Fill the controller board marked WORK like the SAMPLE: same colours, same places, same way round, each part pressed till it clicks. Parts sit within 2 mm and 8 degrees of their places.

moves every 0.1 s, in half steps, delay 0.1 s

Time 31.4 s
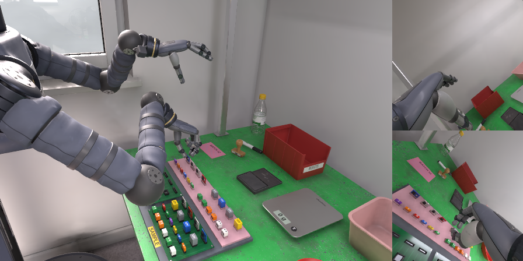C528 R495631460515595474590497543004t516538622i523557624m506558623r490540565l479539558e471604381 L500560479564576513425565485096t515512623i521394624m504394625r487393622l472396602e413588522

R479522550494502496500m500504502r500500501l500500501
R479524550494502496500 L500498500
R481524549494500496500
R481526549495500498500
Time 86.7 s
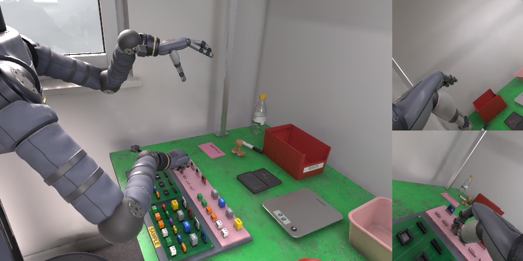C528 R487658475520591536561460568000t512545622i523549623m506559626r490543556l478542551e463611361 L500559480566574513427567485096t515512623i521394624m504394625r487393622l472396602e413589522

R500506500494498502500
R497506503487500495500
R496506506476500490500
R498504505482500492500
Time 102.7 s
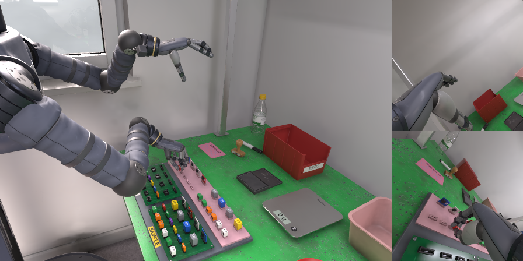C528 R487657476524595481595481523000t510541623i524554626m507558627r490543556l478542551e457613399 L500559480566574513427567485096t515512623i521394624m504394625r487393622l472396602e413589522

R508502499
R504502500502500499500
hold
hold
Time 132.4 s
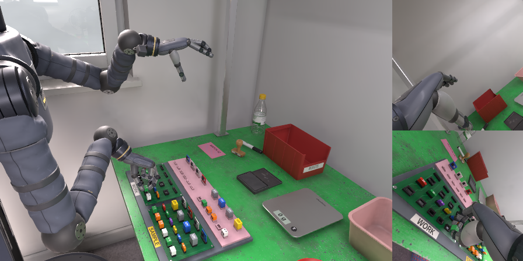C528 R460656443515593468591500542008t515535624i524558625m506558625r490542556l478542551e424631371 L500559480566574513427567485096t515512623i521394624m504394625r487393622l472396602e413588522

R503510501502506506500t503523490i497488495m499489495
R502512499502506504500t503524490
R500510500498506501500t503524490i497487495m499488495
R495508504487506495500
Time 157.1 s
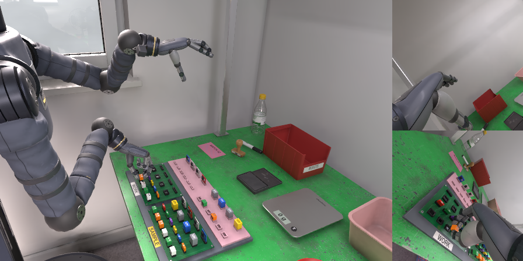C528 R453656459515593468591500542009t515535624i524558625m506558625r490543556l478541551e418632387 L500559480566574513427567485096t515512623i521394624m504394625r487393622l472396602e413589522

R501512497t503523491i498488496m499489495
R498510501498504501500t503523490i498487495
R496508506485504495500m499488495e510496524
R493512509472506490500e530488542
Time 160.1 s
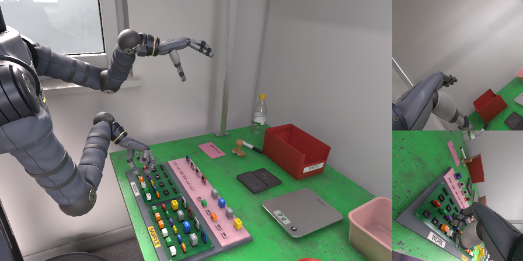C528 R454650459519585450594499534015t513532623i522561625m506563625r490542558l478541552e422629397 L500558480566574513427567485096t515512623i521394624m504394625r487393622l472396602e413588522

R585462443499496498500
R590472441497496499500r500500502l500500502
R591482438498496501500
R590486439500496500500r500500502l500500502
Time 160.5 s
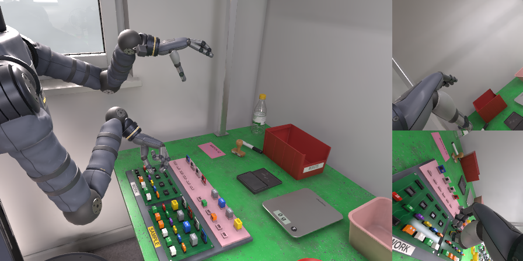C528 R471641448520584450593500537017t514531624i523562625m507563625r490541562l479539556e430629389 L500559480566574513427567485096t515512623i521394624m504394625r487393622l472396602e413588522

R586490441499496498500r500500502
R580494443499494498500r500500502l500500502e540488445
R569498452r500500502
R554498463500496500500l501500501
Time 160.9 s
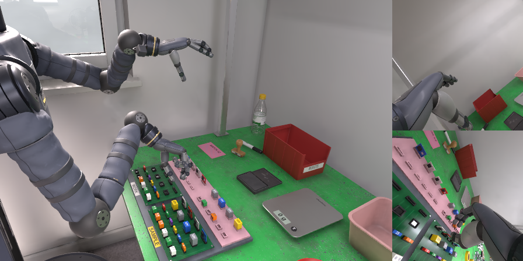C528 R490639435522584450592500540017t514531624i523562625m507563625r490541565l478539558e438627377 L500559480566574513427567485096t515512623i521394624m504394625r487393622l472396602e413589522

R535500475
R522500485
Rr500499500
R504500498
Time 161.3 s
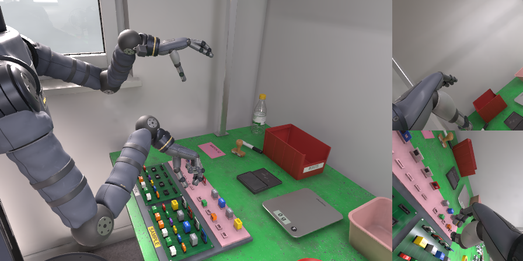C528 R498639429523584451591500542017t514531624i523562625m507563625r490541566l479539559e442626371 L500559480566574513427567485096t515512623i521394624m504394625r487393622l472396602e413588522

hold
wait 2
R501500502 B499500500
R506500504 B496500500
R511500506 B494500500
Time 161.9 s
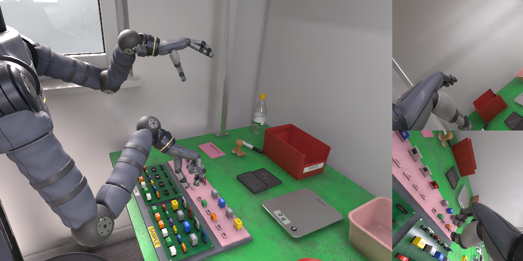C528 R499639429523584451591500542017t514531624i523562625m507563625r490540566l479539559e442626371 L500559480566574513427567485096t515512623i521394624m504394625r487393622l472396602e413588522

R514498507 B491500500
R517498510 B489500500
R520500511 B487500500
R524500512 B486500500
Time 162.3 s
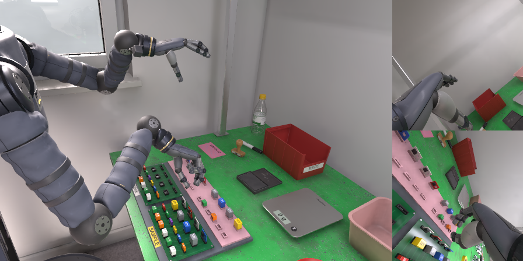C528 R499639429523584451591500542017t514531624i523562625m507563625r490540566l479539559e440625372 L497559478566574513427567485096t515512623i521394624m504394625r487393622l472396602e410588521

R527500513 B485500500
R525500513 B485500500
R525500513 B485500500
R525500513 B485500500
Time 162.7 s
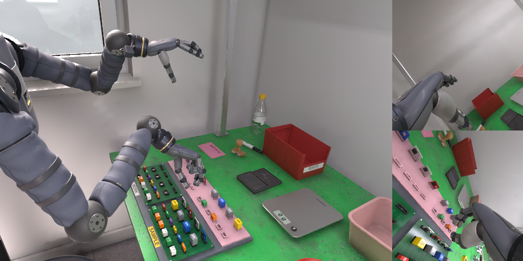C528 R499639429523584451591500542017t514531624i523562625m507563625r490540566l479539559e438624372 L491559475566574513427567485096t515512623i521394624m504394625r487393622l472396602e405589518

R525498513 B486500500
R522500511 B488500500
R519500509 B489500500
R516500508 B491500500
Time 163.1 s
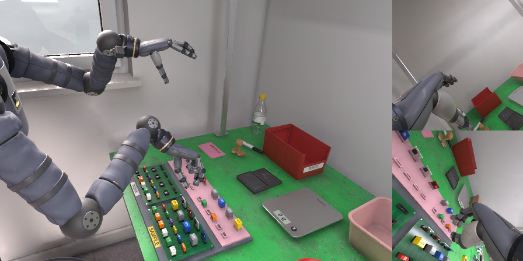C528 R499639428523584450591500542017t514531624i523562625m507563625r490540566l479539559e435622373 L486558472566574513427567485096t515512623i521394624m504394625r487393622l472396602e399589515

R511500506 B493500500
R506500504
B499500500
hold
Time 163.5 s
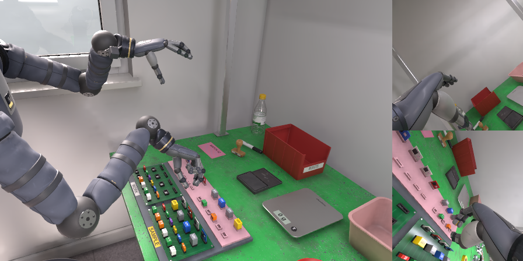C528 R498639428523584451591500542017t514531624i523562625m507563625r490540566l479539559e433622373 L483558471566574513427567485096t515512623i521394624m504394625r487393622l472396602e397589514

hold
hold
hold
R507500495
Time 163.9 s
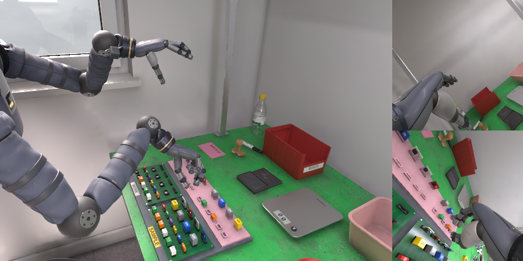C528 R499639429523584451591500542017t514531624i523562625m507563625r490540566l479539559e434622373 L484559471566574513427567485096t515512623i521394624m504394625r487393622l472396602e397589514

R517502489
R534506477
R546510466
R563518454
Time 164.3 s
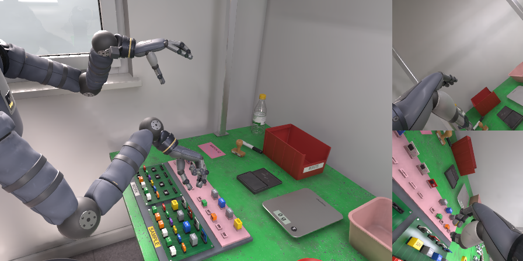C528 R502639426523584451591500542017t514531624i523562625m507563625r490540566l479539559e435621371 L484559471566574513427567485096t515512623i521394624m504394625r487393622l472396602e397589514

R570528449
R555542460
R533554475
R513558490
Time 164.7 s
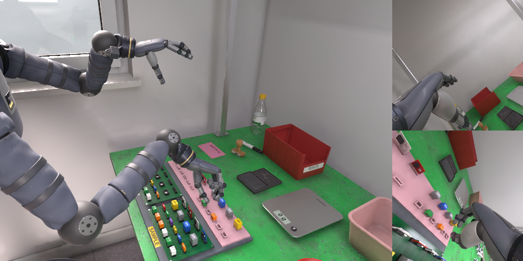C528 R516645417522584450591500542017t514531624i523562625m507563625r490540566l479539559e438619366 L484559471566574513427567485096t515512623i521394624m504394625r487393622l472396602e397589514

R504556498
R498542501
R498526501
R498514501
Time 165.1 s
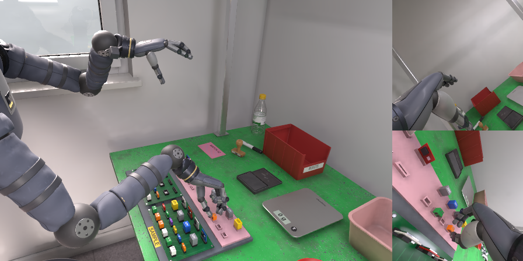C528 R517657415523584450591500542017t514531624i523562625m507563625r490540566l479539559e436620365 L484559471566574513427567485096t515512623i521394624m504394625r487393622l472396602e397589514

hold
R500502500
hold
hold
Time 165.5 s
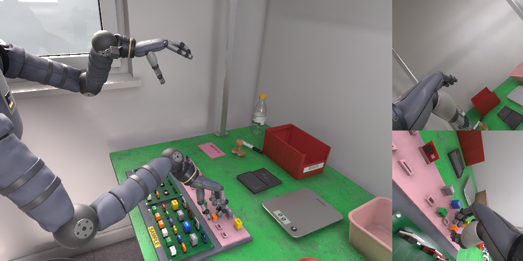C528 R517659416523584451591500542017t514531624i523562625m507563625r490540566l479539559e435621365 L484559471566574513427567485096t515512623i521394624m504394625r487393622l472396602e397589514

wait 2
R497500499t501505500i500496500m500495500
R497502497
Ri500495500m500495500
Rt500501500i500499500m500499500
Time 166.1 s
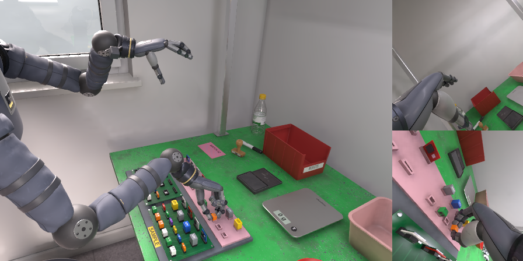C528 R517659415523584451591500542011t515534624i523560625m507559626r490540566l479539559e435621365 L484559471566574513427567485096t515512623i521394624m504394625r487393622l472396602e397589514

R500492500t500506498i500498499m499497498r500500499
R500482500t501511496i499495498m499495497r500500497l500500497
R498464501t501514495i499493498m499493497
R492454506r500500497
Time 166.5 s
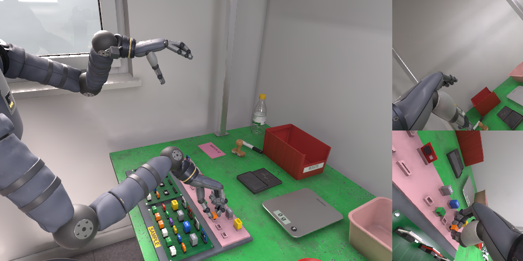C528 R517656415523584451591500542009t515535624i524559625m506559625r490540564l479539558e435621365 L484559471566574513427567485096t515512623i521394624m504394625r487393622l472396602e397589514

R470460521r500500497l501501498e502500506
R444474543i499493497l501501498
R424488557r500500497l500501498
R414494564
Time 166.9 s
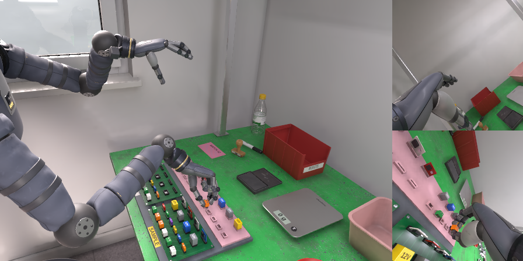C528 R509649421523584451591500542008t515535624i524559625m506558625r490540561l479540555e435621367 L484559471566574513427567485096t515512623i521394624m504394625r487393622l472396602e397589514

R411498567r500501497l500500498e486506529
R411500567e490502532
R413502566l500501498e479506543
R411502567
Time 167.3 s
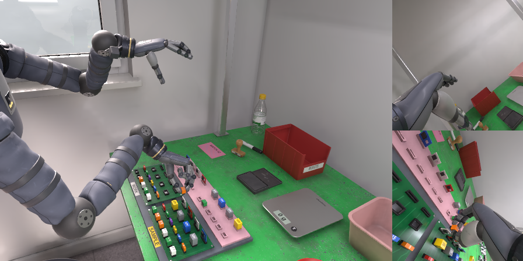C528 R490649436523584451591499542008t515535624i524559625m506558625r490541558l479541553e431623374 L484559471566574513427567485096t515512623i521394624m504394625r487393622l472396602e397588514

R411500567r499501499l500501498
R411500567
R411500567e467500557
R411500567r500502499e487490553
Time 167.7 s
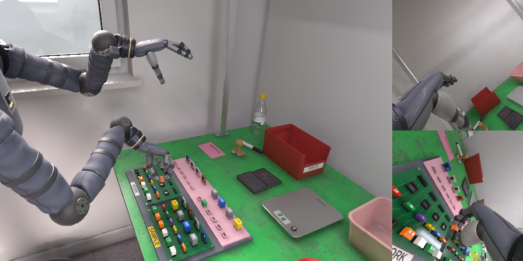C528 R470649450523584451591500542008t515535624i524559625m506558625r490541557l478542551e423625385 L483559471566574513427567485096t515512623i521394624m504394625r487393622l472396602e397589514

R416500563503500501500e508482546
R422506558506500504500e515480541
R440516544514500507500e509488522
R459524528520500511500e506496500
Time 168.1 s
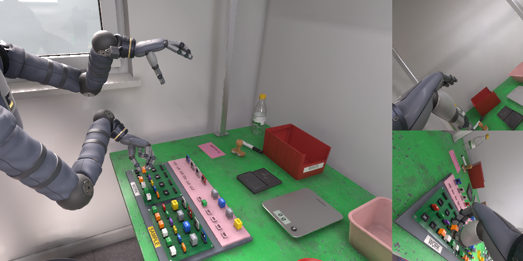C528 R453650463522586453591499542008t515535624i524559625m506558625r490543556l478542551e422622395 L484559471566574513427567485096t515512623i521394624m504394625r487393622l472396602e397589514

R480524510522500512500e513502479
R494520502521500509500e519502473
R502512499513500505500e513500479
R502506499e505500491
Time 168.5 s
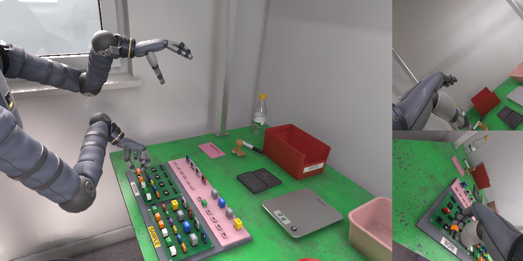C528 R449655466516593467591499542008t515535624i524559625m506558625r490543556l478542551e425622393 L484559471566574513427567485096t515512623i521394624m504394625r487393622l472396602e397589514

hold
hold
hold
hold
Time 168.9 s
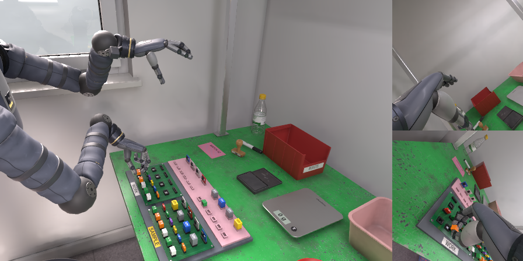C528 R449655466515593467591500542008t515535624i524559625m506558625r490543556l478542551e426622392 L483559471566574513427567485096t515512623i521394624m504394625r487393622l472396602e397589514

hold
hold
R500506500503500501500t502519493i498490496m500490495
R500512500t502523491i498488496m500488494
R502512499502502499500
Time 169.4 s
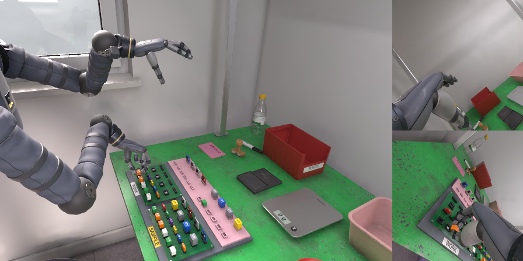C528 R449656466515594468591500542008t515535624i524558625m506558625r490543556l478542551e425622391 L484559471566574513427567485096t515512623i521394624m504394625r487393622l472396602e397589514

R500510500499502498500
R495510504486504493500t503523490e511484528
R492514508472506490500e521468552
R494516507469506489500e519466557
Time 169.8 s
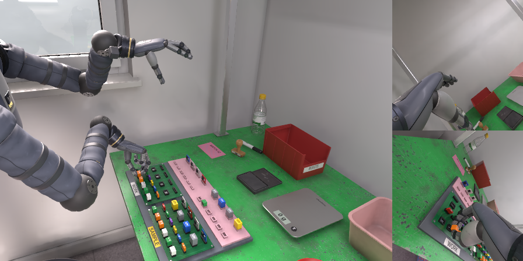C528 R449658467518591463592498540007t514536624i524558625m507558625r490543556l478542551e426621393 L483558471566574513427567485096t515512623i521394624m504394625r487393622l472396602e397588514

R495516504475504491500e512474545
R496514500e504486524
R497512497496502500500e499496507
Rt506522492m498487494
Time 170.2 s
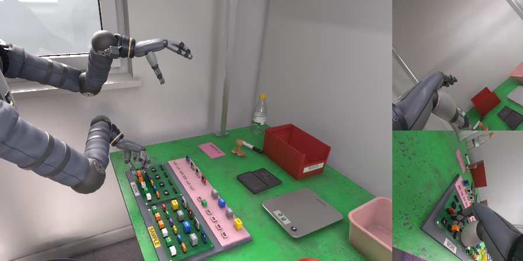C528 R449658468522584450593498538007t513536623i524558625m507559625r490543556l478542551e429615403 L483558471566574513427567485096t515512623i521394624m504394625r487393622l472396602e397588514

hold
Rt507527488i497486494m498484492
R496512495502500499500t509540477i496479489m498477487l500500501
R495514493502500495500t510542474i495477488m499476486e506502493
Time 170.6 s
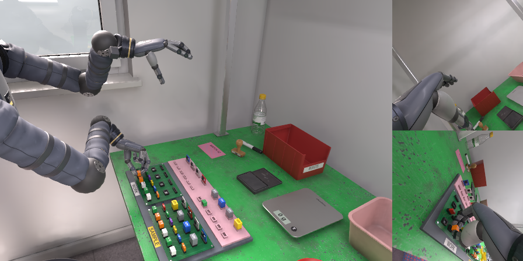C528 R449658468522584450593498537007t513536623i523558625m505559625r490543556l478542551e429615403 L483559471566574513427567485096t515512623i521394624m504394625r487393622l472396602e397588514

R495518493e509498496
R497522493500500500500e507498497
R495526493e505498496
R494528492t509542474i495479490m499476487l501500500e505500496
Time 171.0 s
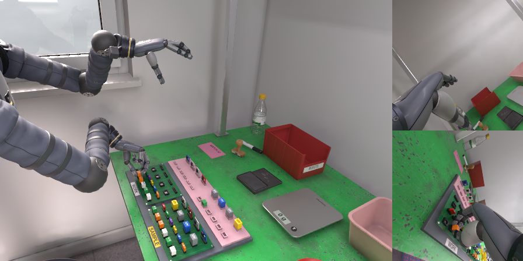C528 R448659468525584452593493537006t512538623i524557625m506560625r490543556l478542551e431614403 L483558471566574513427567485096t515512623i521394624m504394625r487393622l472396602e397588514

hold
hold
hold
hold
R498510496t505523490i497489495m500487494
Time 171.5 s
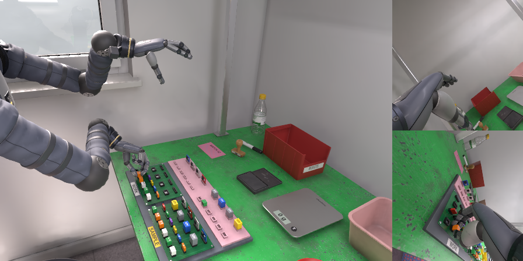C528 R448660468526584452593493537006t511538623i525557625m505560625r490543556l478542551e432613403 L483558471566574513427567485096t515512623i521394624m504394625r487393622l472396602e397589514

R499500498t500499500i500499500m500499500e510490504
R500498500t500499500i500501500m500501500e515486505
R499494498t500498500i501502500m500502500e512488504
R497478499t500498500i500503500m500503500e514488503
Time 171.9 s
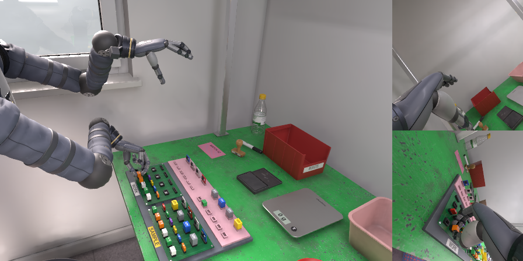C528 R448659468524584451593495537011t511535623i525559625m505561625r490543556l478542551e433612404 L484559471566574513427567485096t515512623i521394624m504394625r487393622l472396602e397589514

R500460500e529474507
R509448496t500499500e570428517
R524444486t500498500m500499500r500499501l500499501e594394518
R550458469498500501500t502498501m501499500r500500503l500500503e586406493
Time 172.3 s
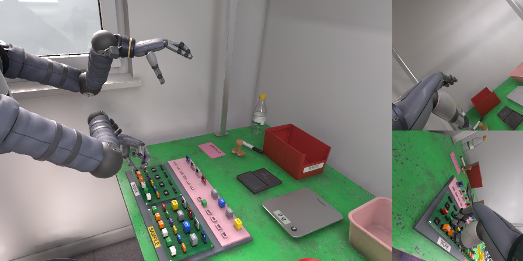C528 R449651467525584452592494538014t511534623i525562625m505564625r490543556l478542551e441604406 L483558471566574513427567485096t515512623i521394624m504394625r487393622l472396602e397588514

R572478455t503498501i499501500r500499504l500499504e568444459
R588492446499498503500r500499503e556468436
R594498444499498503500r500497504l501497504e548476428
R596500443499498503500t501499500r500498504l501498503e543476426
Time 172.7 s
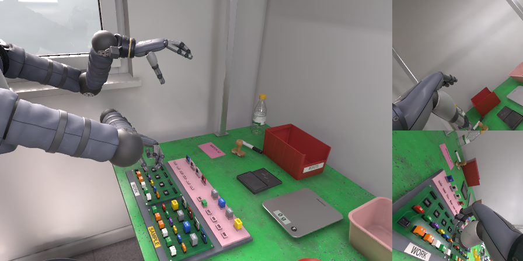C528 R465646457524584451592496539016t514531624i524563625m506563625r490542560l478540555e457590399 L484558471566574513427567485096t515512623i521394624m504394625r487393622l472396602e397589514

R596500443499498503500r500498503l501499503
R594498444499498503500r500500502
R595498441499498503500r500500502
R595500441l500500501
